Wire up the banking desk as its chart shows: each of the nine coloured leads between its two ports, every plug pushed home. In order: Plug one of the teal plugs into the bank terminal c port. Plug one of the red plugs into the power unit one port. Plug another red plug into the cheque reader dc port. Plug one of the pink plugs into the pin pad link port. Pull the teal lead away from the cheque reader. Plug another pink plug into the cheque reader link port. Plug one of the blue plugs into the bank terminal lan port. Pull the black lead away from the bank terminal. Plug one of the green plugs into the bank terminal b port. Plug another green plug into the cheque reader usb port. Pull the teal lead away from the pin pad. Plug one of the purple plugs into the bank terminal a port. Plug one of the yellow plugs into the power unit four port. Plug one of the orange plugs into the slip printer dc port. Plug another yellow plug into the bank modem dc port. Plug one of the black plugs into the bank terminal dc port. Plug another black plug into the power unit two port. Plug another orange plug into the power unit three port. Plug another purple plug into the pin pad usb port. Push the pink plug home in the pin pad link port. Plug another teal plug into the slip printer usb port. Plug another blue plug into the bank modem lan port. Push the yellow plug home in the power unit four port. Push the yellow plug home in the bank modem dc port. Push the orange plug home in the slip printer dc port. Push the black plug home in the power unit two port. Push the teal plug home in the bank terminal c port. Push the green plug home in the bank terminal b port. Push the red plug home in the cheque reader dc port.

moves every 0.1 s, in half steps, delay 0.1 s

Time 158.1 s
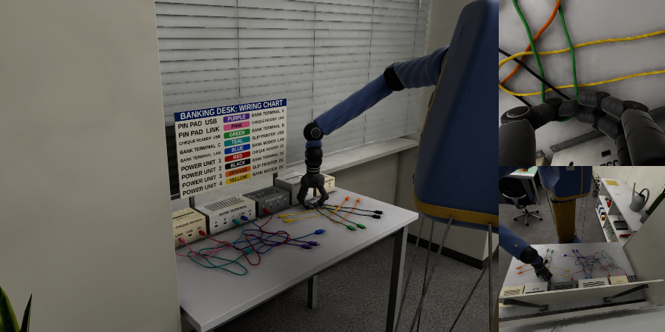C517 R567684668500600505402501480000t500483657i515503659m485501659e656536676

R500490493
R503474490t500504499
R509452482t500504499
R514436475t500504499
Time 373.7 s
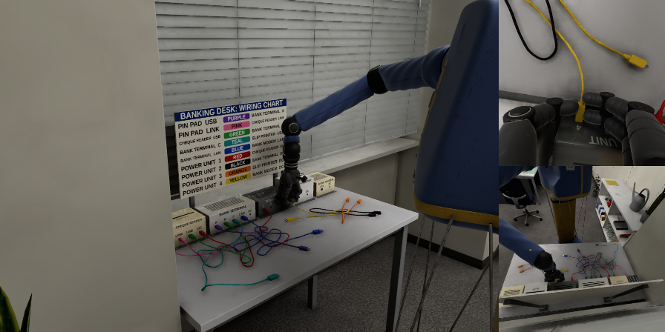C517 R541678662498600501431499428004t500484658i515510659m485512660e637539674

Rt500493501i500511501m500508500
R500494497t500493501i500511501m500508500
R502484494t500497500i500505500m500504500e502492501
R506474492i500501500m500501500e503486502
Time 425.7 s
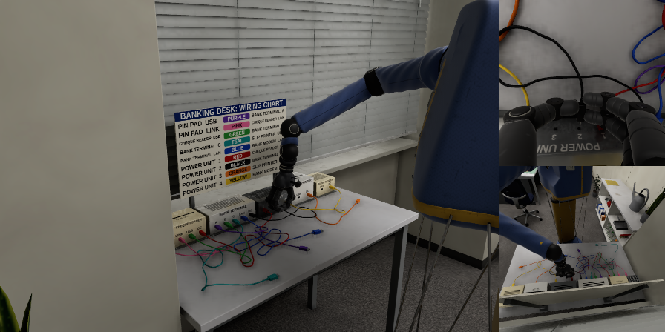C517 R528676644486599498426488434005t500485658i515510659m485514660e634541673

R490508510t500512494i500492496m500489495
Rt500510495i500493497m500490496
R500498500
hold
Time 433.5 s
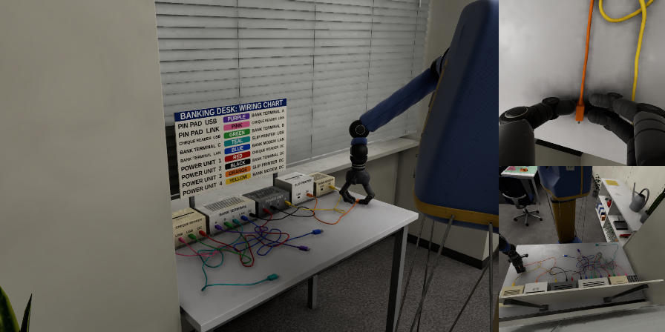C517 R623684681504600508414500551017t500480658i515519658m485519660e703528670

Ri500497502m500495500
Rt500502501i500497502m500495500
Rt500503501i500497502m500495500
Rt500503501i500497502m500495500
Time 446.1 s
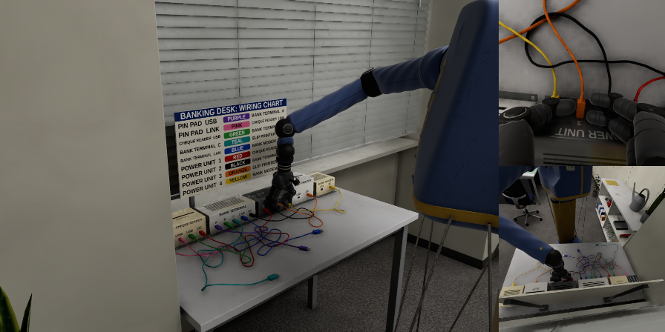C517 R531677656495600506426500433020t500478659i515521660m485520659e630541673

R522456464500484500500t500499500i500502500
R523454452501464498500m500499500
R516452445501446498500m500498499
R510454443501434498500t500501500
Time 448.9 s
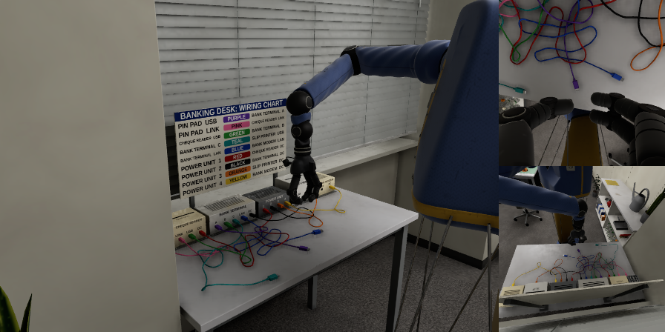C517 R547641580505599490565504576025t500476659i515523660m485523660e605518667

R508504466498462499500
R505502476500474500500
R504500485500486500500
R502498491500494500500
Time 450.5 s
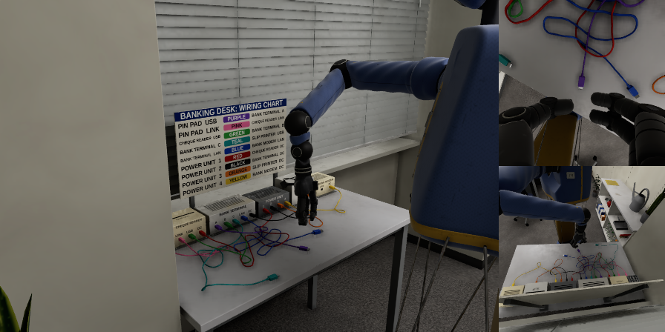C517 R548658572508599492537505593025t500476659i515523660m485523660e596531663

R501544498e509548504
R501542498e509548504
R501542498e505548504
R501536496e506542502
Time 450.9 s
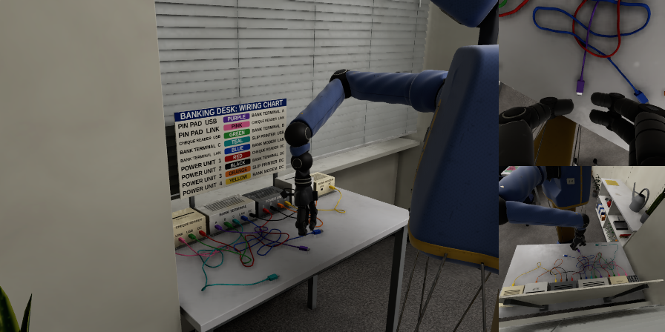C517 R549668572508599492537505593025t500476659i515523660m485523660e597541663

R500522497e506532505
Re506512505
hold
R501498496
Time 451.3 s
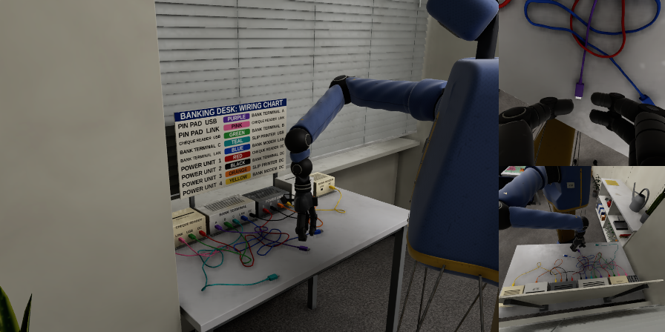C517 R548672572508599492537505593025t500476659i515523660m485523660e597547663

hold
hold
R496508499
R491516498500502503500
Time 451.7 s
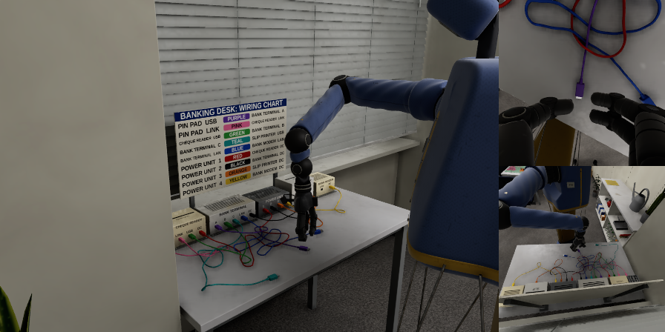C517 R548672572508599492537505593025t500476659i515523660m485523660e596547663

R484530498501504506500
R480538497502506507500
R484540498502504507500
R491534498
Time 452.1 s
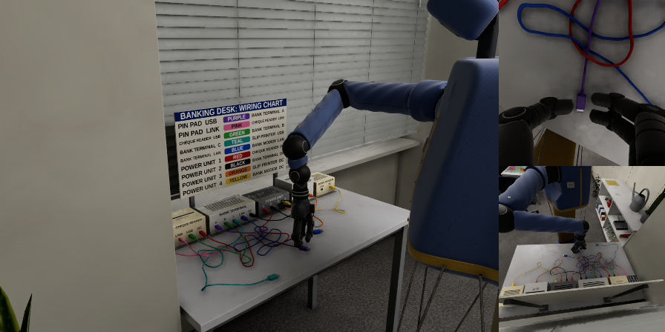C517 R544680572504600492540505592025t500476659i515523660m485523660e595552662

R498524499
R501514498
R502506497
R501504496
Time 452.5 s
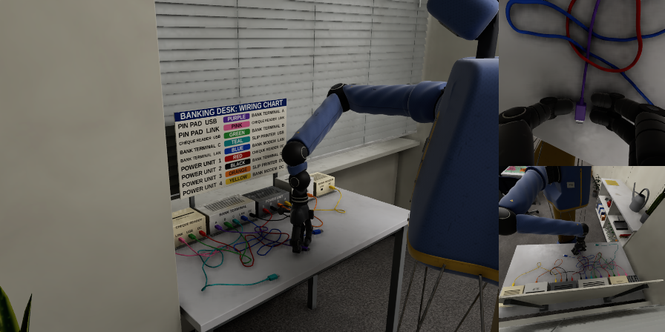C517 R544684572503600493540505592024t500476659i515522659m485523660e595556662

R501504496i500501502
Rt500504500i500498502m500496501
Rt500505500i500497502
Rm500495501
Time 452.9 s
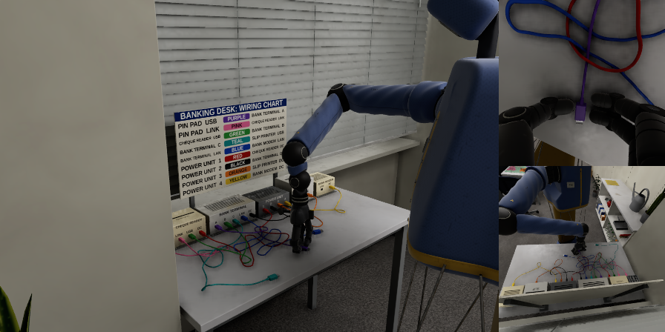C517 R544684572503600493540505592022t500477659i515522659m485522660e594556662

Rt500504500i500496501m500495500
Rm500495500
Rt500503500i500497501m500495500
Rt500498499i500497501m500501500
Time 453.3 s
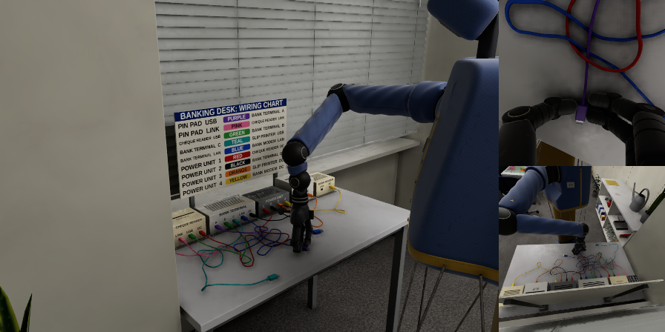C517 R544684572503600493540505592013t500482659i515518658m485517660e594556662

Ri500497502m500501500
Ri500497502
Rt500499500i500497502
Ri500497501
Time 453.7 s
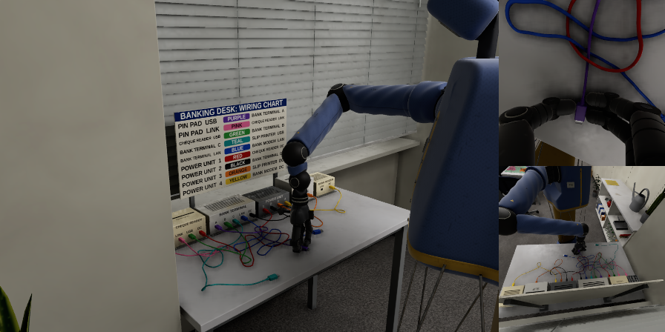C517 R544684572503600493540505592014t500479658i515515659m485517660e594556662

Ri500497501
Ri500497501
Ri500497502
Ri500497502
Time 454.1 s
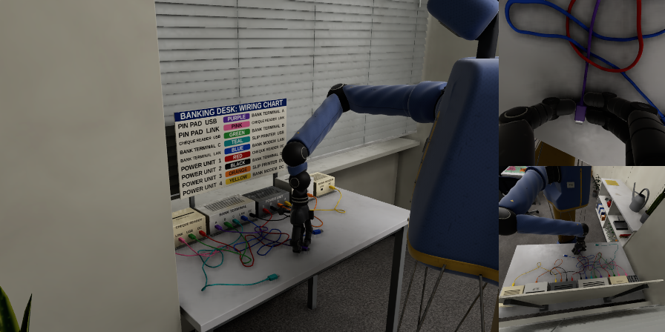C517 R544684572503600493540505592012t500479658i515511658m485517659e595556662

Rt500503499i500501501m500499500
Rt500509496i500497499m500494498
Rt500515493i500493496m500490495
Rt500515492i500491496m500488495
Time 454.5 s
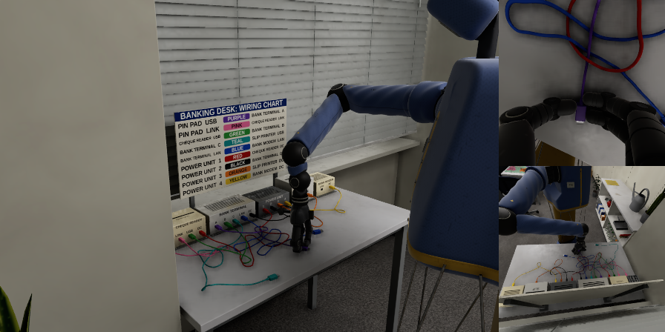C517 R544684572503600493540505592009t500481658i515510658m485516659e595556662

Ri500490496
hold
Rt500514493
hold
R502500497
R501492498
R501480498
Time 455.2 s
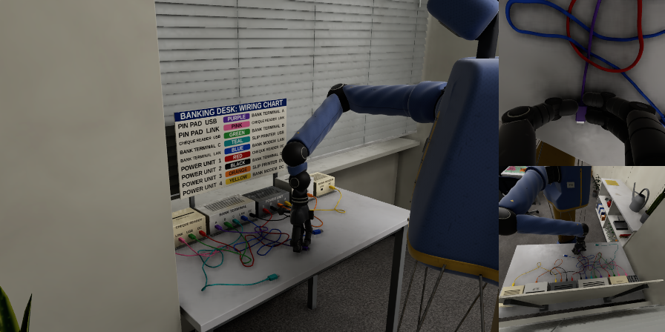C517 R544684572503600493540505592007t500483658i515510658m485516659e595556662

R500458497500504500500t500514492i500489494m500487494
R496440495500510500500e506460505
R487426488500532500500
R476422482501552498500
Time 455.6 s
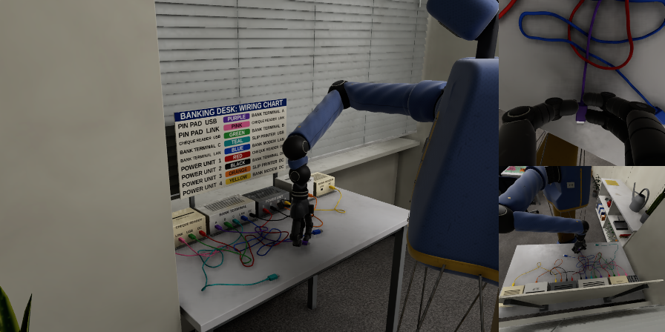C517 R543677572502600493543506590007t500483658i515510659m485516660e595551662

R464426478500564497500
R454432478500568497500
R445436476500570497500e472464484
R439438474500568497500e459434472
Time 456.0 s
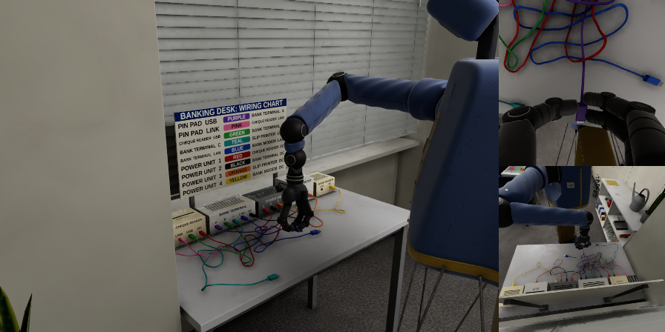C517 R536661568500600492577505563007t500483658i515510659m485516660e592543661

R432440474501568498500e456434469
R429442474501568498500e462458474
R428444473498568499500e461452466
R428444473498568499500e460442463
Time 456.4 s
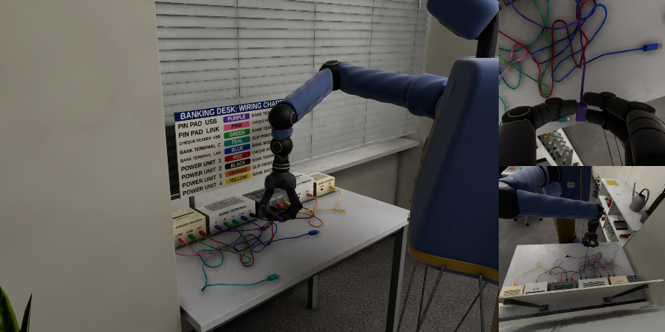C517 R521649564498600493599504517007t500483658i515510659m485516660e583531654

R425442474500568500500e460454463
R425446474499568502500e460468460
R423454473499568502500e459452454
R422460474499568502500e456458449
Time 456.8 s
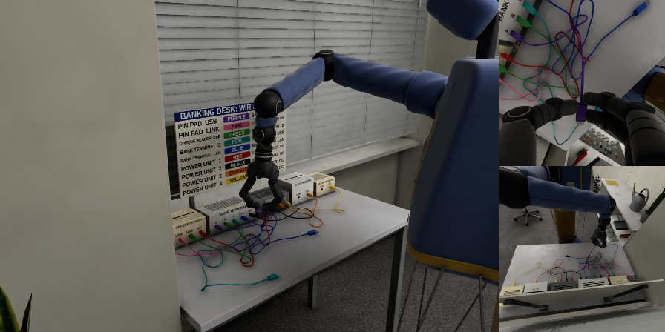C517 R505638559495600494594503466007t500483658i515510659m485516660e573520645

R421470476500570500500e455484456
R420478477498570499500e452500454
R420488477497568500500e454482448
R420496477499568502500e452484444
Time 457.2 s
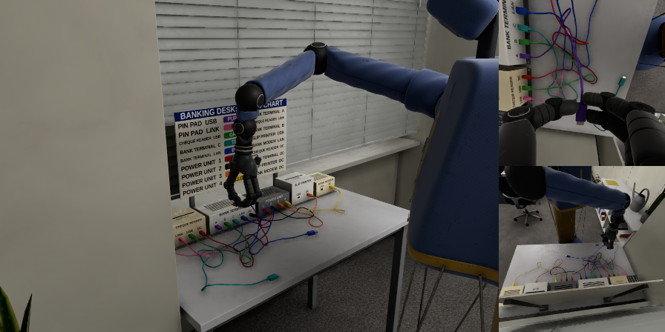C517 R488631554493600496565501424007t500483658i515510659m485516660e563514634

R420502477500568503500e448510446
R418512479500568503500e446526445
R417518481500568503500e448508436
R417520481500568503500e446510429
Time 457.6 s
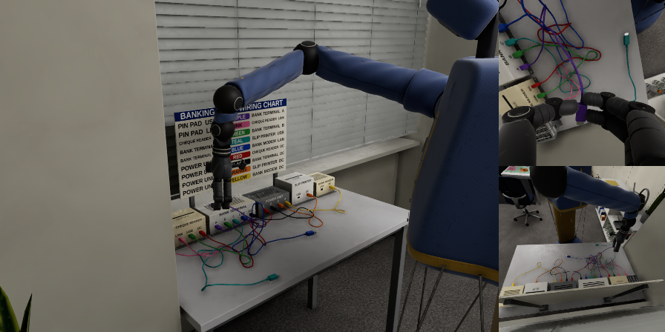C517 R470632550492600500519501402007t500483658i515510659m485516660e552514622

R414522481500570503500e444530431
R413532483500568503500e444546431
R410544483500566503500e444538418
R410556487500562503500e446546415
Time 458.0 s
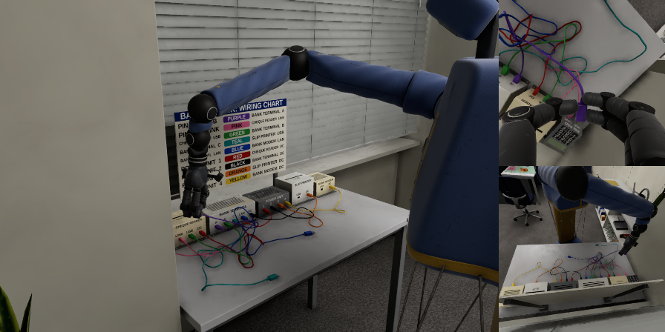C517 R451638546493600503468501405007t500483658i515510659m485516660e540518606

R416568492502552504500e450568420
R428578499502540504500e457580430
R440586503502528504500e466582439
R448586506500520503500e470584440
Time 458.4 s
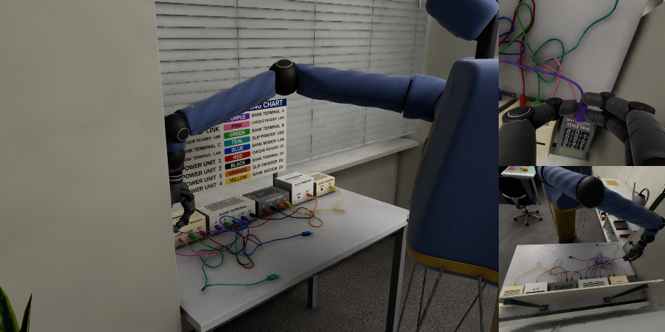C517 R433652545495600506434501425007t500483658i515510659m485516660e529530589

R457580508500514503500e476576449
R463568510502508504500e482576454
R468552516502504504500e486566462
R474544521500502503500
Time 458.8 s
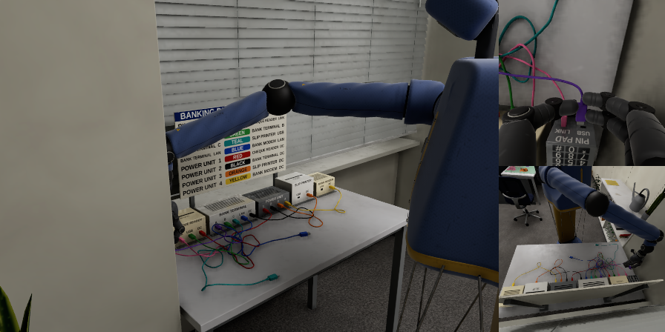C517 R422669547495600507426501433007t500483658i515510659m485516660e524546577

R476534525500502503500
R480526523
R488518516502500501500
R492510511
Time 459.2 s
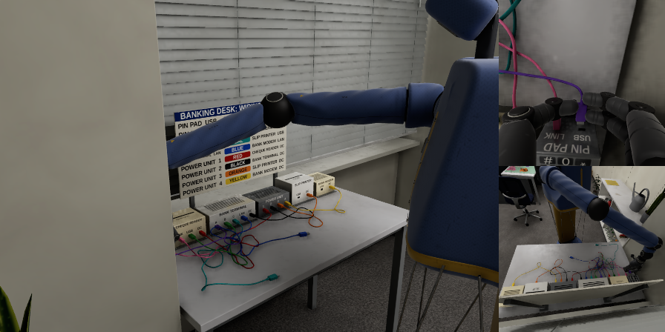C517 R417677552494600507425500434007t500483658i515510659m485516660e523554572

hold
hold
hold
hold
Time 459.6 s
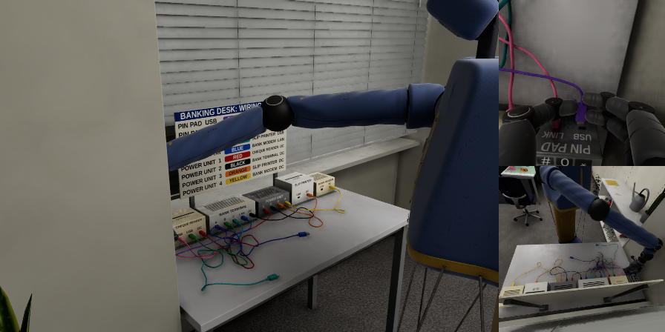C517 R416678553494600508424501435007t500483658i515510659m485516660e522556569

hold
R496504505494498498500
R492502507491500496500
R490502507489500494500
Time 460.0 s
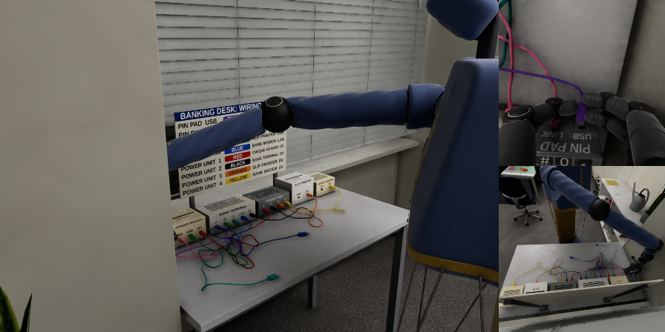C517 R415678554496600506424500435007t500483658i515510659m485516660e522557568

R491502506491498496500
R490502507
R489504512
R492508511
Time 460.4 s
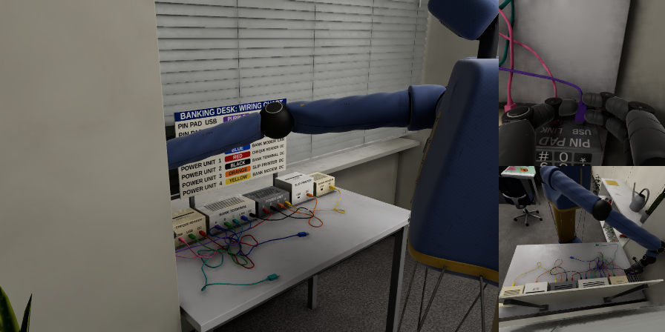C517 R414677554498600501424500435007t500482658i515509659m485515660e521560561

R492508514t500516491i500489495m500488493
R492508514
hold
hold
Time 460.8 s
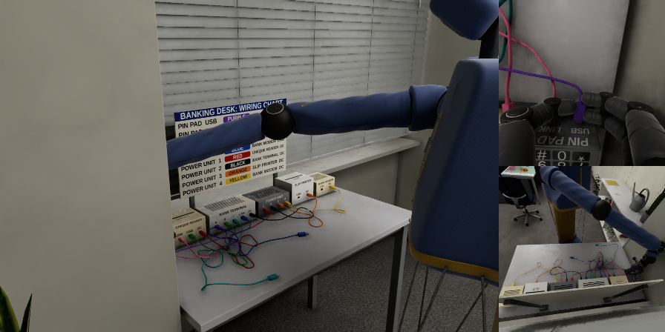C517 R413677554497600501424498435007t500481659i515509659m485513661e521561560

Rt500519490i500489494m500489492
hold
hold
R501510508499500494500
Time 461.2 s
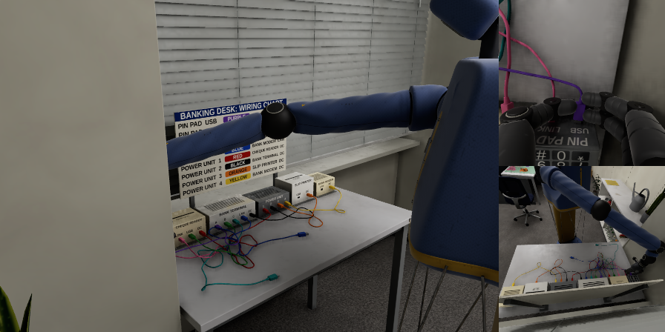C517 R413677554496600501424498435007t500481659i515508659m485512661e521561561

R506510502
R510508497
R512508494
R510508493
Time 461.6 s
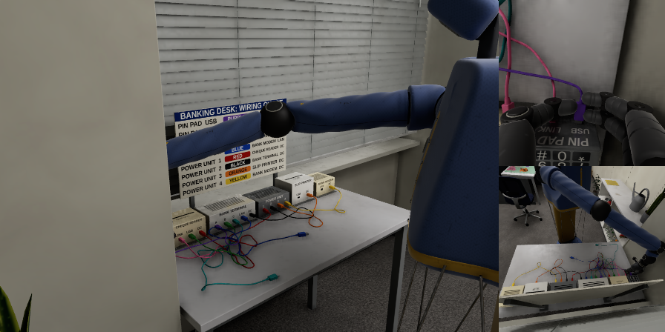C517 R413677554497600501424498435007t500482659i515509660m485514661e521560563

hold
R509508492
hold
hold
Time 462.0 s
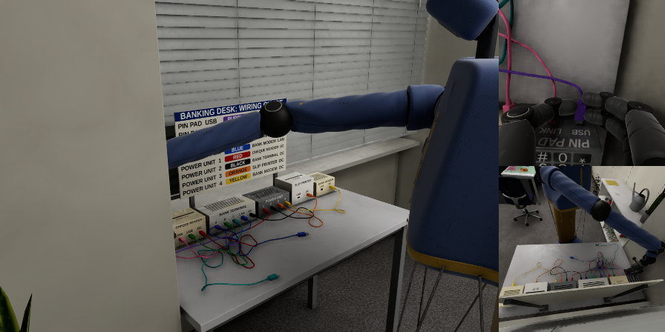C517 R414678554498600500424499435007t500482659i515509660m485514661e521560563

hold
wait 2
R501506496502494501500
R498506499503490502500
R496506502
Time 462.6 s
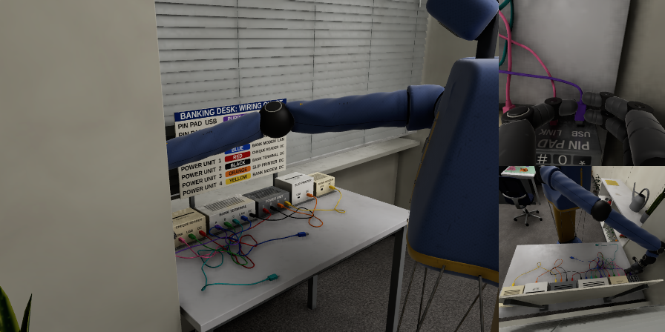C517 R414678554498600501424499435007t500482659i515509660m485514661e521560563

R492506504
R490506507
R490508510
R491508508
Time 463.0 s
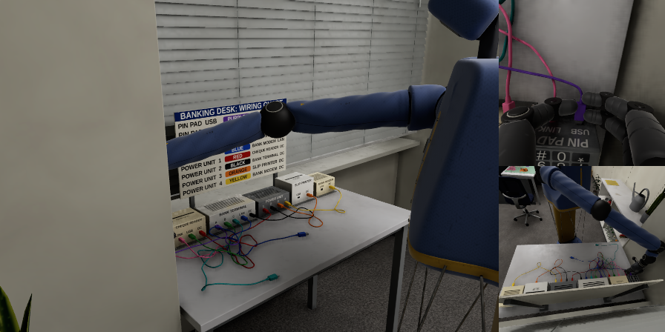C517 R413678554497600502426499433007t500482659i515509660m485514661e521560561

hold
hold
R499510502
R504508495
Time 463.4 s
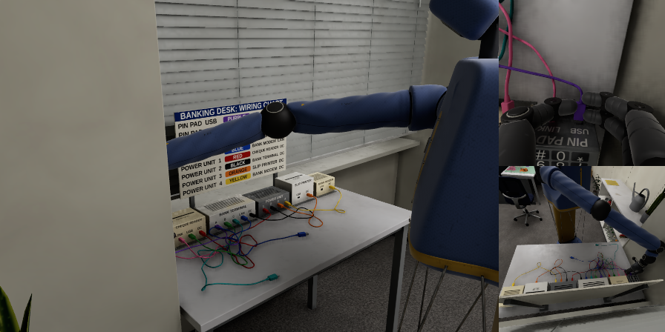C517 R413678554496600502426499433007t500481659i515509660m485513661e521561561

R507508490
R510508487
R511508486
hold
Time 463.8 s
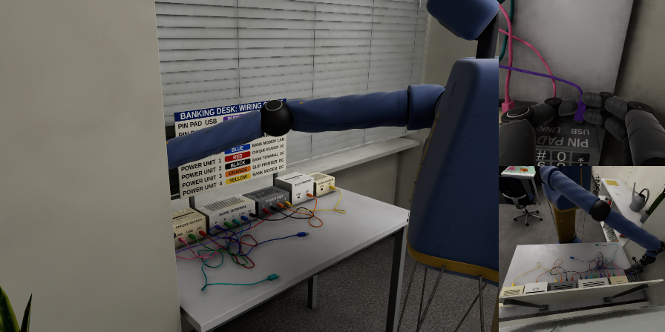C517 R414678554497600502426499433007t500482659i515509660m485514661e521559564

hold
hold
hold
R503504492501496498500
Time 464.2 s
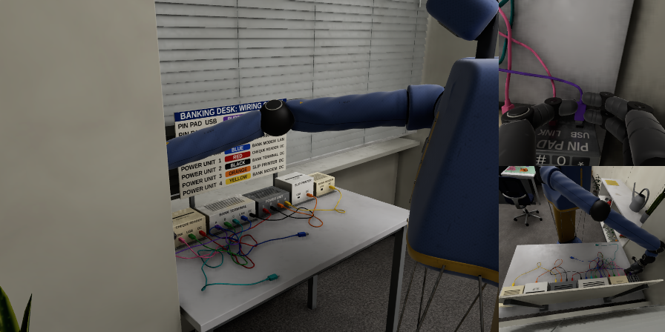C517 R414678554497600501426499433007t500482659i515509660m485514661e522559565

hold
hold
R501504496500494497500
R496502499498494496500
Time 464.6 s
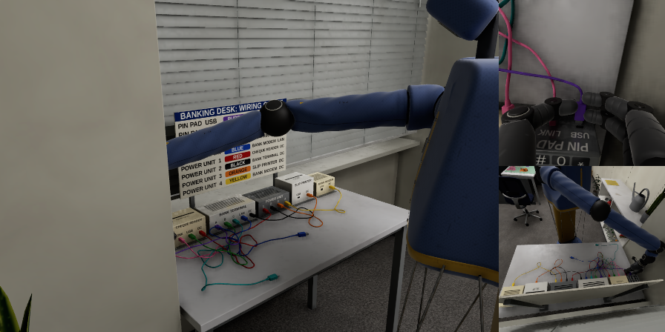C517 R414678553497600501426499433007t500482659i515509660m485514661e522559565

R492502501498494496500
R491502506
R491504506e493530430
R494506508i500487493m500488492e495528436
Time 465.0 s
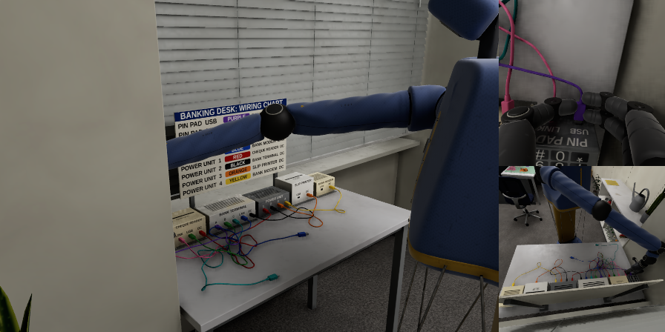C517 R413677554498600499427498431007t500481660i515509660m485513662e521562559

Re494528438
hold
Rt500522488i500487492m500489490
hold
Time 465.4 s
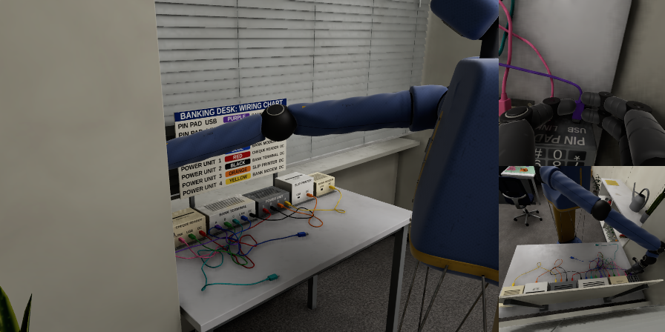C517 R412677554496600499428496431007t500479660i515507660m485510663e521562559

hold
Re494520441
Re493510450
R499508512e492498454
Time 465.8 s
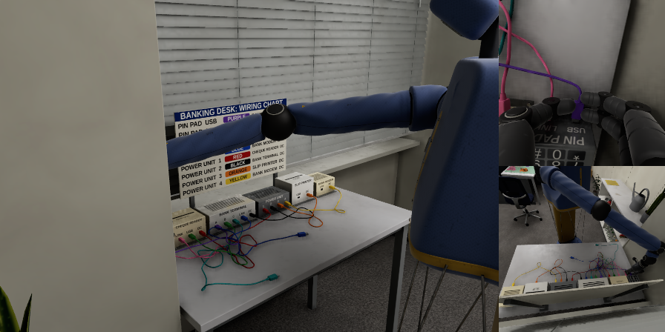C517 R412677554496600498428496431007t500479661i515507661m485509663e521562560

Re493496452
Re493498450
R498508509e493500452
Re493502452
